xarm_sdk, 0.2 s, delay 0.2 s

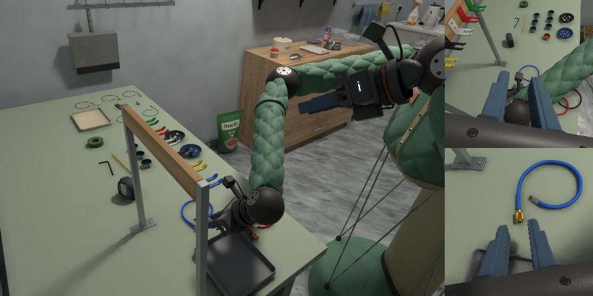R 749 376 67, 64 -30 -71, -41 -91 0, 22. L 566 424 464, 74 -37 -56, -60 -73 -31, 24. Camera 667 927 687, 9 -83 -55, -99 -15 5
right.set_servo_cartesian([748.6, 376.1, 67.1, 179.7, -45.0, -24.3])
right.set_gripper_position(174)
left.set_servo_cartesian([566.2, 424.3, 463.8, -150.9, -50.2, -62.5])
left.set_gripper_position(183)

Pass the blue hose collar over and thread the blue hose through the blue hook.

right.set_servo_cartesian([762.9, 371.6, 51.7, 179.6, -45.0, -26.9])
left.set_servo_cartesian([566.3, 424.5, 463.6, -151.0, -50.2, -62.5])
